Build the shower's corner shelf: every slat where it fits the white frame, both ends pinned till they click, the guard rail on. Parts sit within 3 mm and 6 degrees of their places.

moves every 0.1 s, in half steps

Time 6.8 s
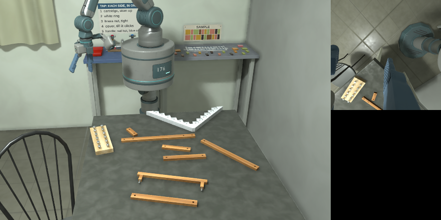C528 R393658655499600499580501559090e433516696

R501498502500500500460
R505496497500500500460
R512492489502500499460
R529486472503500496460
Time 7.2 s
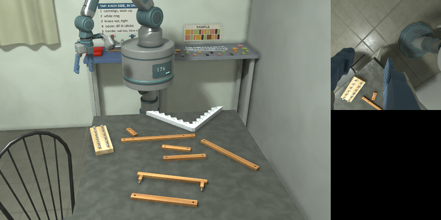C528 R394657654500600500580500559066e434516695

R545482452502500495460
R560476436504500494500
R571472424505500493500
R577468417507500492500
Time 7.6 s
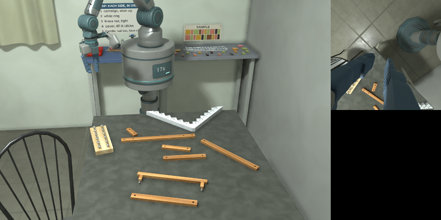C528 R407652640504600504580494559026e440517690

R579468416506500490500
R577470417506500490500
R577470417504502491500
R579474416504502491500
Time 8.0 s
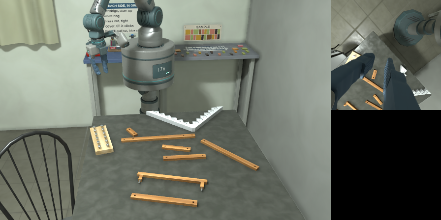C528 R422647622510599508580487558026e446519682

R580478415504500489500
R580482415505500488500
R579484413505500488500
R579486413506500490500
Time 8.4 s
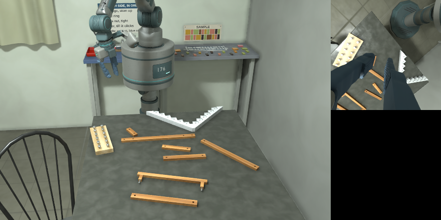C528 R438643604517598513579479557026e452525672

R579486413504500491500
R574488420504502491500
R565488429503502492500
R550490448503500492500
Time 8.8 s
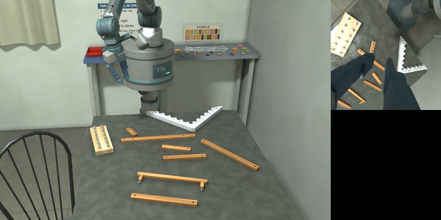C528 R451642590522596516578473556026e456534661

R536492464
R519494484
hold
R501496502
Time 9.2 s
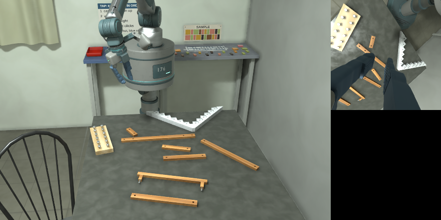C528 R456641584524596517577471556026e458538658

hold
hold
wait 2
R501496506
R501494506
